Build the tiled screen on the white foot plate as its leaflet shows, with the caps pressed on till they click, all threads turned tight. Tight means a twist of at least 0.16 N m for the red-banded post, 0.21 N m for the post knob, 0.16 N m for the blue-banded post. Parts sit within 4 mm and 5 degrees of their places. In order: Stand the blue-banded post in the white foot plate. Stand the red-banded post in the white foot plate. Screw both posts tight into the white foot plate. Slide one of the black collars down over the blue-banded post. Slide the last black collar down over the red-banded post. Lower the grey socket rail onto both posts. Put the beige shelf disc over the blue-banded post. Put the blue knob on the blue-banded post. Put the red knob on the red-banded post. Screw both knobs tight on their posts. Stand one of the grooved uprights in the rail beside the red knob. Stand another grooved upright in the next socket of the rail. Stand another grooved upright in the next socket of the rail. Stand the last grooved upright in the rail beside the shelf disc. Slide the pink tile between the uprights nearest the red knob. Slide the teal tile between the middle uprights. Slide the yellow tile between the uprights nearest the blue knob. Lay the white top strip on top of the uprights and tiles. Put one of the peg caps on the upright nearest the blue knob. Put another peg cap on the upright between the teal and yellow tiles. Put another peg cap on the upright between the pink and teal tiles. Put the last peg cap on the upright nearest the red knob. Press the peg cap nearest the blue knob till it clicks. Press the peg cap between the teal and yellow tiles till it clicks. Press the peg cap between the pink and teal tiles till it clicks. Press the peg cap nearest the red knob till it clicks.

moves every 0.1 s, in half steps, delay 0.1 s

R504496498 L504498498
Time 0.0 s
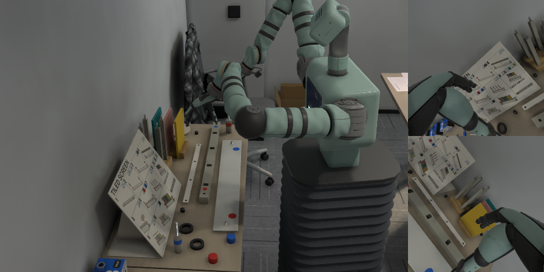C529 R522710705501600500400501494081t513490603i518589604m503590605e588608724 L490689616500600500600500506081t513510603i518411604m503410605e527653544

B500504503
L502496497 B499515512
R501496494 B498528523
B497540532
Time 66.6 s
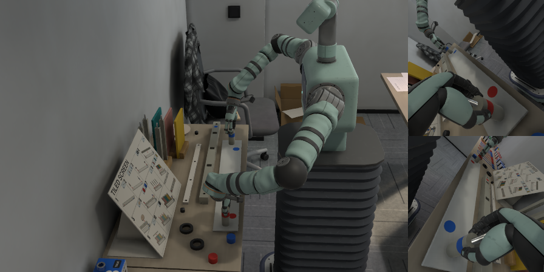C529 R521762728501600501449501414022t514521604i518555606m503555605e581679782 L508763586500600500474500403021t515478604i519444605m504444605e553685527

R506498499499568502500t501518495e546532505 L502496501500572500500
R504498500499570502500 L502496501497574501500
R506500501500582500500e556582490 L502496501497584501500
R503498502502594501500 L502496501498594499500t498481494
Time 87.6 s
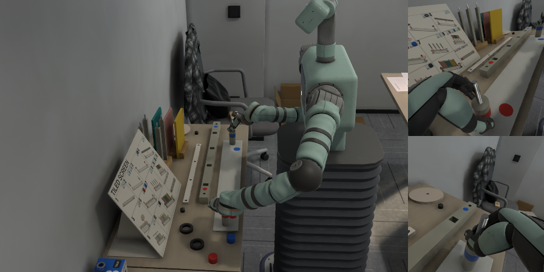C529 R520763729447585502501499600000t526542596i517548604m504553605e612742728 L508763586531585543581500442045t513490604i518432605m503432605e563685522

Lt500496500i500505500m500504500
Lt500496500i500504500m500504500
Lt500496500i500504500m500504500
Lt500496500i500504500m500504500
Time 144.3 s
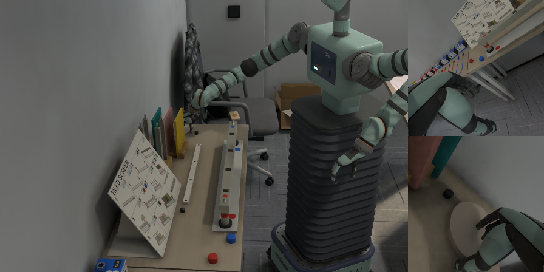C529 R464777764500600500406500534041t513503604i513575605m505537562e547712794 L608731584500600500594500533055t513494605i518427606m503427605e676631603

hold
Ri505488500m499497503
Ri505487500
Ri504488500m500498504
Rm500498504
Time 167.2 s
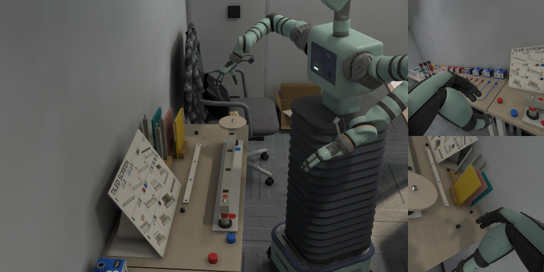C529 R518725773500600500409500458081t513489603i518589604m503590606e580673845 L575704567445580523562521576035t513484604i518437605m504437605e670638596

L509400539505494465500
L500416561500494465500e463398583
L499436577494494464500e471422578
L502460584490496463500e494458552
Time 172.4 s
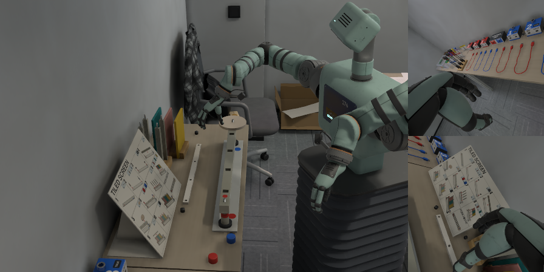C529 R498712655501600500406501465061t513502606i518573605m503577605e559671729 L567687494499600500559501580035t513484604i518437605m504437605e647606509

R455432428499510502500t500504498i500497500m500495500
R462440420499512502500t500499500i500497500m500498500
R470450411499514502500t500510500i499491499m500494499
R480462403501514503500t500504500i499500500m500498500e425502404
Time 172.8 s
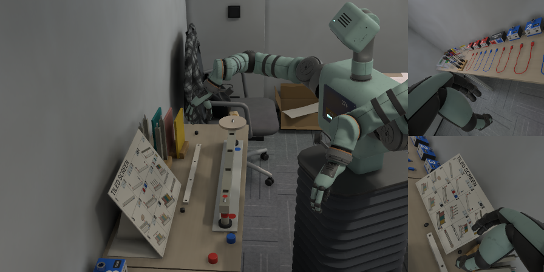C529 R488699638501600500403501474051t513505605i518568605m503570605e539674714 L567687494499600500559501580035t513484604i518437605m504437605e647606509

R489474399501514503500t500509500i500496500m500497500e434500401
R497484397499516502500t500499499i500505500m500501500
R505498397499516502500t500499500m500501500
R511510399499514502500i500504500
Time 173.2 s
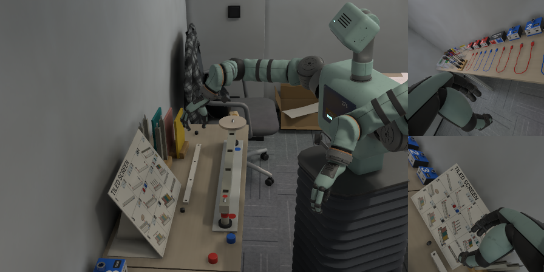C529 R485695615501600501401501486042t513512604i517566605m503568605e524672692 L567687494499600500559501580035t513484604i518437605m504437605e647606509

R517526404499514502500t500499500
R522542410499514502500e485520411
R528558424497510501500
R530570436497508501500
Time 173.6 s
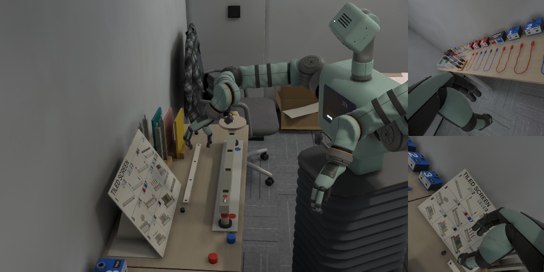C529 R489703594500600501400500496046t513510605i517569605m503569605e519673670 L567687494499600500559501580035t513484604i518437605m504437605e647606510

R532582452499508502500
R533588462500506500500
R535590465498504499500
R534590467497504501500
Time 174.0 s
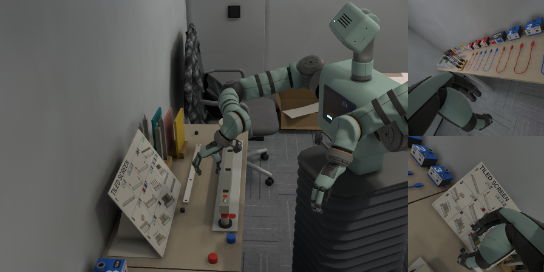C529 R496722583500600501400500502046t513510604i517569605m503569605e520682658 L567687494499600500559501580035t513484604i518437605m504437605e647606509

R535590470499504502500
R535590470500504500500
R534590467500504500500
R534588467500504500500
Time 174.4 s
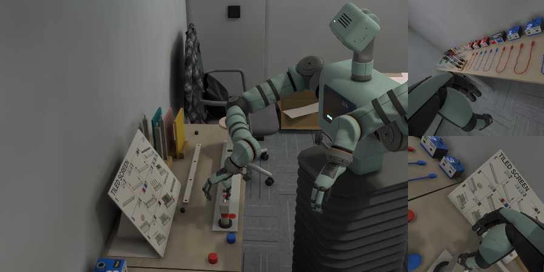C529 R503743575500600500400500505046t513510604i517569605m503569605e524694650 L567687494499600500559501580035t513484604i518437605m504437605e647606509

R533586469498504499500
R531582472497504501500
R525564478499504502500
R518544485
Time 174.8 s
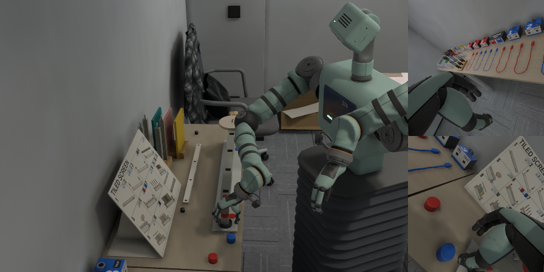C529 R510763568500600500400500508046t513510604i517569605m503569605e531705641 L567687493499600500559501580035t513484604i518437605m504437605e647606509

R510522495
hold
hold
hold
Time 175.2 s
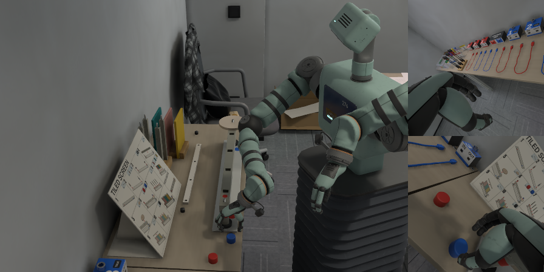C529 R512767566500600500400500509046t513510604i517569605m503569605e535708637 L567687493499600500559501580035t513484604i518437605m504437605e647606510

hold
hold
R501496503
R500496504
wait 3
R502520501
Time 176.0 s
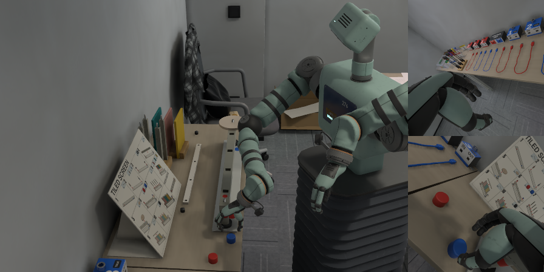C529 R512767566500600500400500509046t513510604i517569605m503569605e534708638 L567687493499600500559501580035t513484604i518437605m504437605e647606509

R502542501
R501542503e512508488
R501532503
R501516503
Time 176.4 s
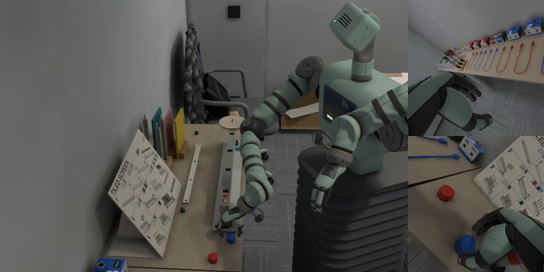C529 R512775566500600501400500509046t513510604i517569605m503569605e536709636 L567687493499600500559501580035t513484604i518437605m504437605e647606509

hold
hold
hold
Rt500505500i500495500m500495500 Lt500506500i500495500m500495500
R502498501
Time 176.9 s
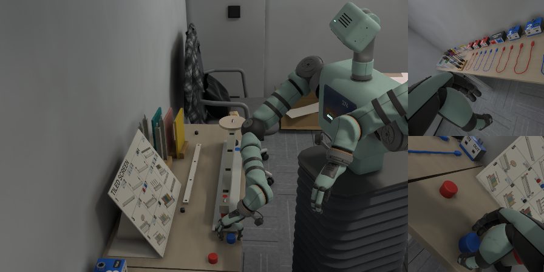C529 R512777566500600500400500509046t513510604i517569605m503569605e537710636 L567687494499600500559501580035t513484604i518437605m504437605e647606509

Rt500505500i500495500m500495500
Rt500504500i500495500m500495500
R501496503t500504500i500495500m500495500
Rt500504500i500495500m500495500
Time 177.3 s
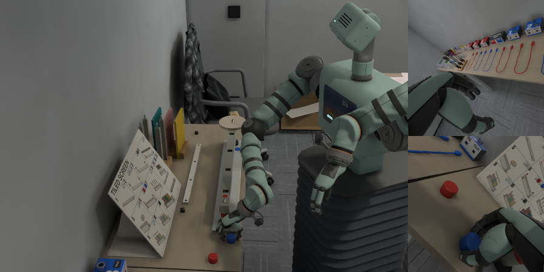C529 R512777566500600500400500509035t513516605i517563605m503563605e537710636 L567687493499600500559501580045t513490604i518432605m504432605e647606509

Rt500504500i500495500m500495500
Rt500504500i500495500m500495500
Rt500501500i500499500m501500500
Rt500509498i500495499m500499499
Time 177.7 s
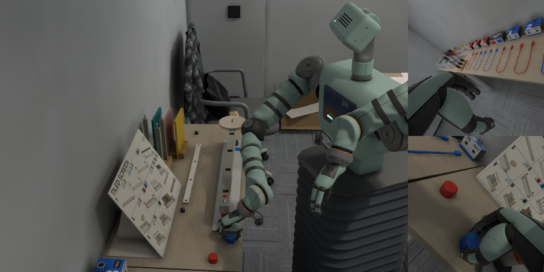C529 R512777566500600500400500509027t513518605i517558606m503557605e537710636 L567687493499600500559501580045t513490604i518432605m504432605e647606509

Rt501517495i500491497m500497498
Rt502522494i500487496m500494498
R502484501t502520494m500493498 L499486494502500504500e513514482
R502460501i499486496m500492498 L494466480506500509500e536538457
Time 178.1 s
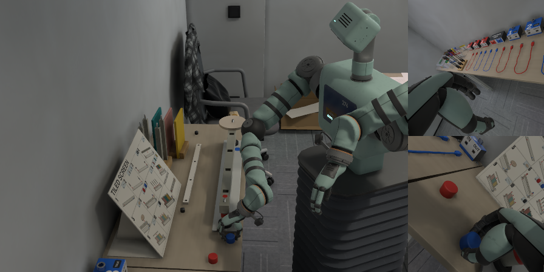C529 R512777566500600500400500509025t513520604i518558605m503558605e537710636 L567687493499600500559501580045t513490604i518432605m504432605e647606509

R502434501500498500500t502516496i499488497m501493498 L490446459510500514500e551562440
R501412498500490500500t501514496i499489497m501494498 L485432444516500519500e547568442
R499398494500480500500t501516496i499488497 L476444436520500522500e528560451
R495392492500470500500t501519495i499487496m500493498 L467470432523502524500
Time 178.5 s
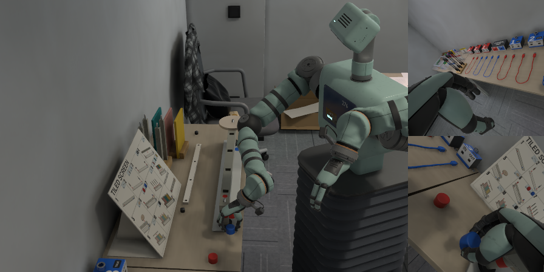C529 R512767566500600500400500507025t513520604i518558605m503557605e533706639 L565679487491599507559500580045t513490604i518432605m504432605e657618498

R495394492500464500500t502520494i499486496 L455508439524508522500
R498400496500462500500e469444523 L444544454522512518500
R498414503501462498500 L439568474518514513500
R499430513501462498500 L441578497513518510500
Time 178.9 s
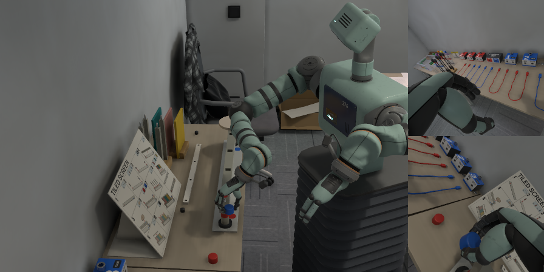C529 R511741564499600500402499480024t513520604i518557605m503557605e525695644 L554678472475593528565494576045t513490604i518432605m504432605e654634485

R500446526500464500500 L442582518507520507500e449620457
R502460539500464500500 L441578534505520503500
R501472548498462499500 L442574544503520502500
R501484552498462499500 L444572552500522500500
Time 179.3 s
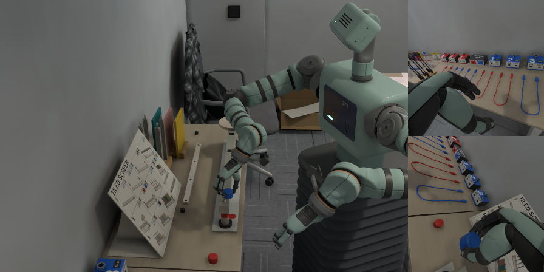C529 R511729569499600500412500453024t513520604i518557605m503557605e521688655 L540696474476589540576491565045t513490604i518432605m504432605e643661475

R503492556500464500500 L447570556497522501500
R504498559500464500500 L448568557497522501500
R504498559501462498500 L451566561496524500500
R503498560501462498500 L454562568493526500500
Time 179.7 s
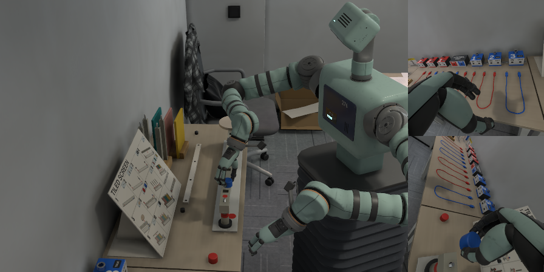C529 R511727581499600499429499429024t513520604i518557605m503557605e522687672 L528713486484589543586491551045t513490604i518432605m504432605e629678475

R503498563500462500500 L455560573490528501500
R506500567500464500500 L457558574488528500500
R504500573500464500500 L458558575488528500500
R505502580501462498500 L460556576487530502500
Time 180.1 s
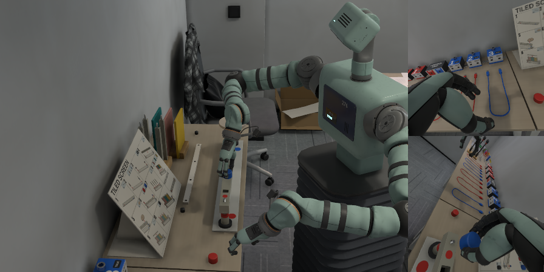C529 R511727594499600500453499412024t513520604i518557605m503557605e526685689 L517728501493592539595493532045t513490604i518432605m504432605e616690479

R506504589501462498500 L462554577485530502500
R508506597500462500500 L464552577483530504500
R509506604500464500500 L467550573482532506500
R508510608501466498500 L469552570481532505500
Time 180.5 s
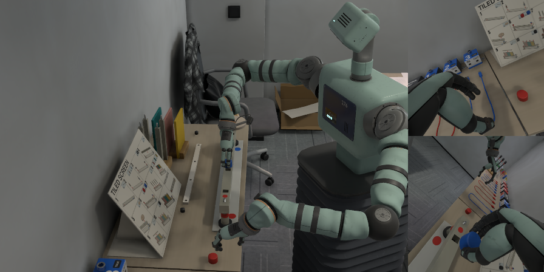C529 R513729613499600499480499402024t513520604i518557605m503557605e535679707 L508741518501596530600497509045t513490604i518432605m504432605e603699488

R508510608501468498500 L471556567481530505500
R508510606501468498500 L476560562481528505500
R508508590503472499500 L478558559480528506500
R507506568503480499500t500519494m501493497 L478556555481528507500
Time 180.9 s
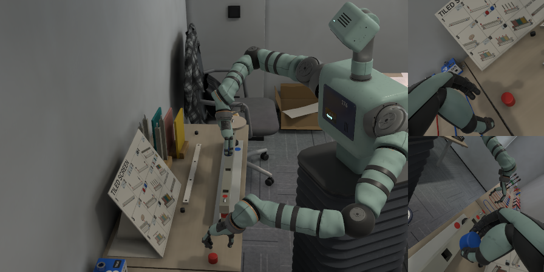C529 R514731634500600499502499400024t513520604i518557605m503557605e547671721 L502753531503599517599499488045t513490604i518432605m504432605e592705498

R506504544501488498500 L481550547484524507500
R503500518500494500500t500516496i499488497m501494498 L487538537487518506500
Rt500514497i499490498m501495499 L494522522491512504500
Ri499490497m501495498
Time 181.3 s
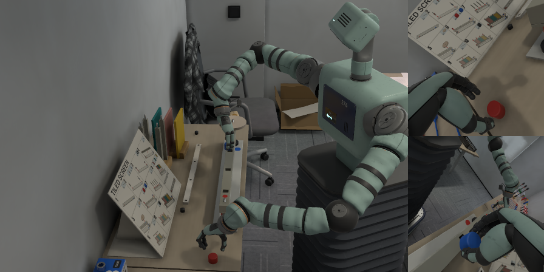C529 R515732648500600499516499401025t513520604i518557605m503557605e552668725 L497766543500600501594500467045t513490604i518432605m504432605e586709508

hold
Rt502515496m500495498
hold
hold
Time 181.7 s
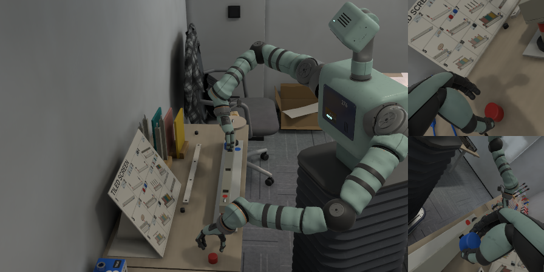C529 R515732648500600499516499401025t512519605i518557605m504557605e552668725 L496767544500600500594500465045t513490604i518432605m504432605e585710509

hold
R504498498
hold
hold
hold
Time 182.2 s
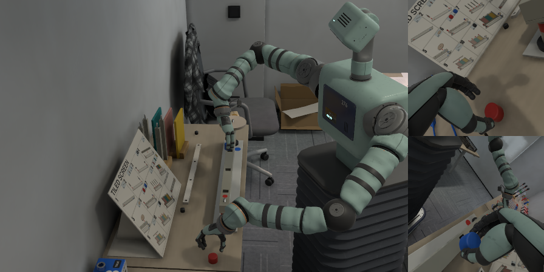C529 R515733647500600499516499401025t513519604i518557605m503557605e552668725 L496767544500600500594500465045t513490604i518432605m504432605e585710509

L501520498
L501542498
L501542498
L503534499
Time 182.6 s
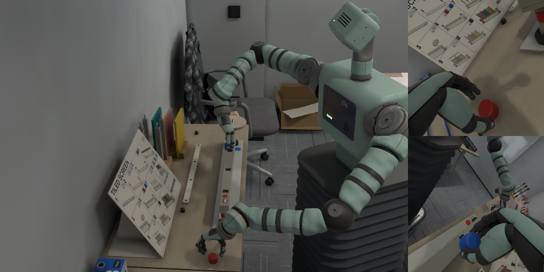C529 R515733647500600499516499401025t513519604i518557605m503557605e552668725 L496773544500600500594500465045t513490604i518432605m504432605e585711511

L504518498
hold
hold
Lt500496500i500503500m500502500
Lt500494500i500505500m500505500
